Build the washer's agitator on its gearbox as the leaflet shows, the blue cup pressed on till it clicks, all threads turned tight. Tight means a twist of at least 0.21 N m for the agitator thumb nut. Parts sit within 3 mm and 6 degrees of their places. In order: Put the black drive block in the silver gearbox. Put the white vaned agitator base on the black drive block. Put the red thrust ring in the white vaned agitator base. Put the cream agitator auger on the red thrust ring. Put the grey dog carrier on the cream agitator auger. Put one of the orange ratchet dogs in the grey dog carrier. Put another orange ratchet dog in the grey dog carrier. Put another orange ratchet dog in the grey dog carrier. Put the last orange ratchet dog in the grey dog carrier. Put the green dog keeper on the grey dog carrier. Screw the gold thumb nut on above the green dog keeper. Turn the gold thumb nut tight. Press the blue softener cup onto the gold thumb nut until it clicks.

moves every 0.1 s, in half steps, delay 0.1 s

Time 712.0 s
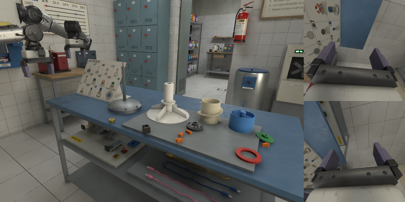C520 R370540449500600500445500416094e313500391 L378526534500600500445500416094e364504611

hold
R500494500
R500484500
R500470500
R500460500
R500462500
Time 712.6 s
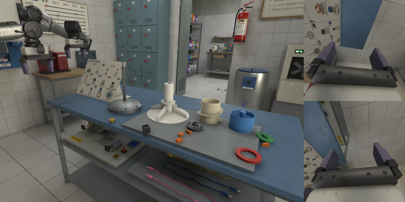C520 R370534449500600500445500416094e313498391 L378526534500600500445500416094e364504611

R500470500
R500482500
hold
hold
hold
R500494500 L500494500
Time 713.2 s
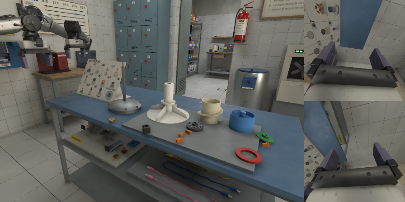C520 R370530449500600500445500416094e314496391 L378526534500600500445500416094e364504611

R500480500e502480500 L500480500e500482500
R500464500e500462500 L500464500e500464500
R502452500e500452500 L502452500e502454500
R500450500e502452500 L500450500e504454500
R500454500e502456500 L500454500e502458500
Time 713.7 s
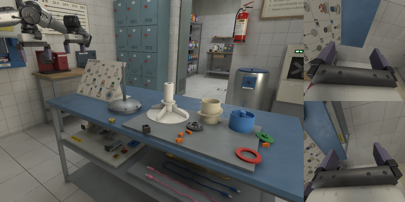C520 R370520449500600500445500416094e315486390 L378516534500600500445500416094e365495611

R500464500e500462500 L500464500e498462500
R500476500e498468502 L500476500e494466500
hold
hold
hold
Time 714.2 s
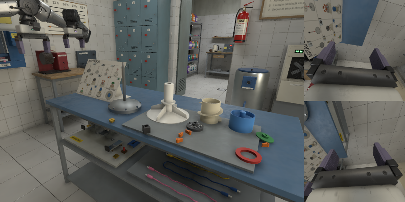C520 R370515449500600500445500416094e314480391 L378511534500600500445500416094e364489611

L500498500
hold
hold
B502500503
B505500508
B508500514
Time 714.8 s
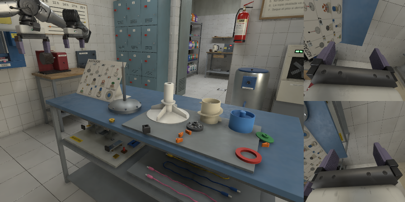C520 R370515450500600500446500416094e316480390 L378511534500600500446500416094e364489611

B511500518
B514499522
B517499527
B521499532
B524498536
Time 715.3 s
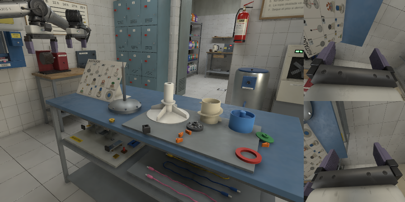C520 R380514454500600500453500412094e333480390 L381511539500600500453500412094e360489615

B527497540
B531496544
B535494548
B539492552
B542490555
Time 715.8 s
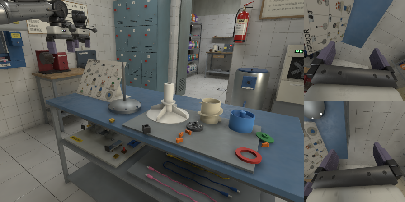C520 R400514462500600500468500405094e365480391 L387511546500600500468500405094e354489617

B545487558
B549484562
B552480565
B554476567
B556472569
